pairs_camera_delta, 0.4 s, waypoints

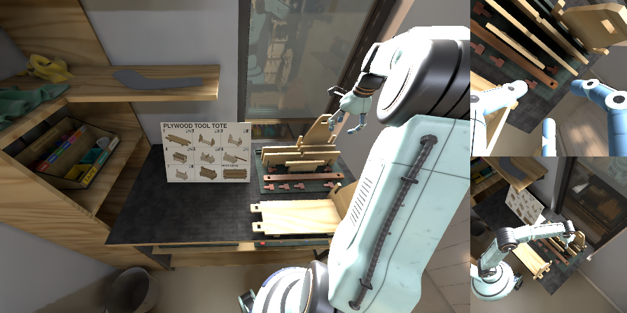R 424 -122 655, 7 58 81, 97 -22 7, 59, tips 0 -38 146, 33 19 147, -32 19 146. Base. Camera 696, 0 -70 -72

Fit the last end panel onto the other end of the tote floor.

position x=-2 y=-29 z=+27 rotation rx=+3.0 ry=+16.7 rz=+19.4 grip=-1 index index_x=+0 index_y=+0 index_z=-1 middle middle_x=+0 middle_y=+0 middle_z=+0 | base forward=+0 left=+0 turn_left=+0.0
